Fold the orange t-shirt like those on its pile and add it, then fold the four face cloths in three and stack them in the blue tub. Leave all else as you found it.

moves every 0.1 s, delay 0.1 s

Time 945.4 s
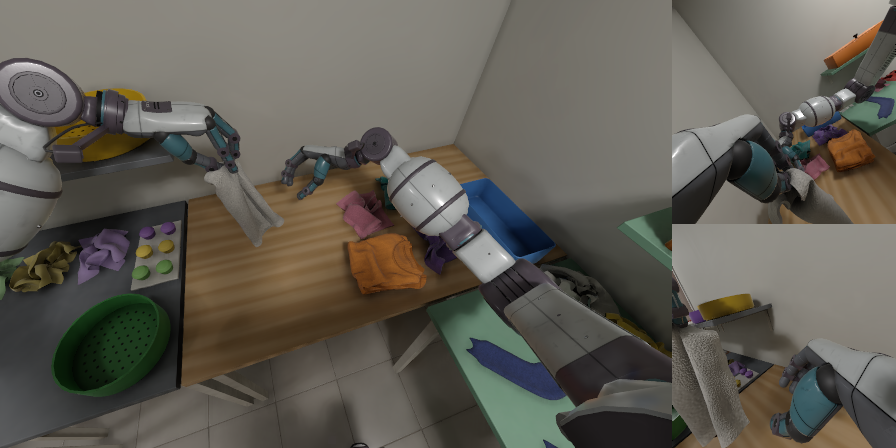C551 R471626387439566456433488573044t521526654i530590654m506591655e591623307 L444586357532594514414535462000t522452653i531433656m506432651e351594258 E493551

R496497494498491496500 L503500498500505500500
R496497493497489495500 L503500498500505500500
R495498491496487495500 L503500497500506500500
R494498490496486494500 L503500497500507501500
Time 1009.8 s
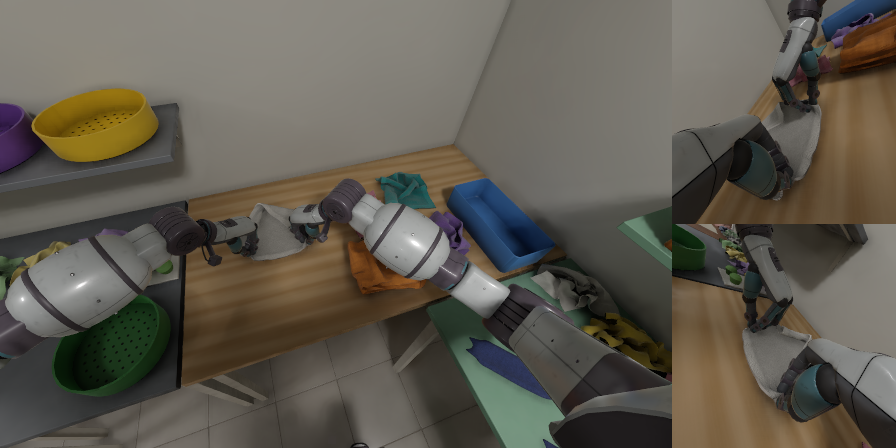C551 R478668373500600500416500554000t522555652i529576653m505570654e593632297 L435669361501600502446502416000t520447652i529438654m506443653e350600249 E493551

Lt506467484m501508495
L499503501
hold
R501499501499501500500 L499499500
R501493501499503501500 L498494501500498499500
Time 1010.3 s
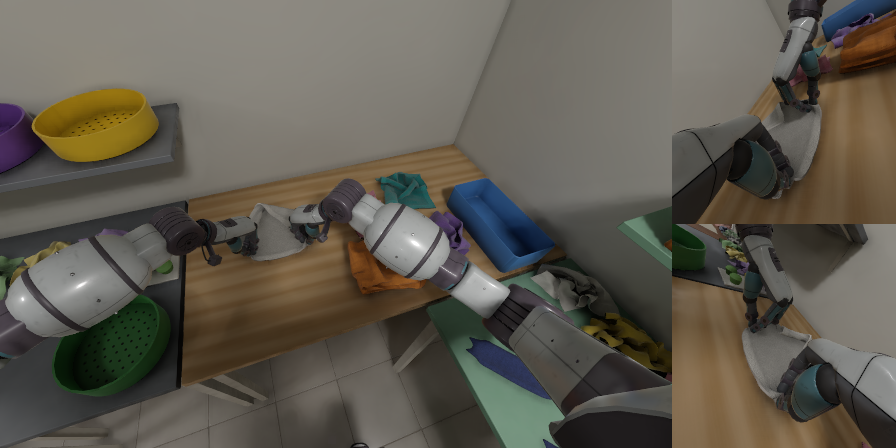C551 R478668373500600500416500555000t522555652i529576653m505570654e593632297 L435668361501600502446502416000t520447652i530437655m505444652e350600249 E493551

R501487500500505502500 L498488502500496498500t506468485
R500484499500505503500 L498483501500496497500
R500481500500505504500 L498480501500495497500
R500479501499506504500 L498480502500495497500
